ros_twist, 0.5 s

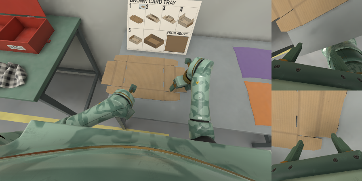R 448 -194 832, 13 6 -99, 36 -93 -1, 82. L 287 94 845, 22 10 -97, -59 -78 -22, 83. Base. Head 7 63. Camera 113 8 1400, 45 5 -89, 12 -99 0

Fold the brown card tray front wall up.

right_twist: {linear: {x: 0.056, y: 0.086, z: -0.001}, angular: {x: 0.04, y: -0.11, z: 0.26}}
right_gripper: {position: 0.079}
left_twist: {linear: {x: -0.048, y: 0.065, z: -0.002}, angular: {x: 0.14, y: -0.15, z: -0.52}}
left_gripper: {position: 0.079}
cmd_vel: {linear: {x: 0.000, y: 0.000}, angular: {z: 0.000}}
head: {pan: 0.00, tilt: 0.00}
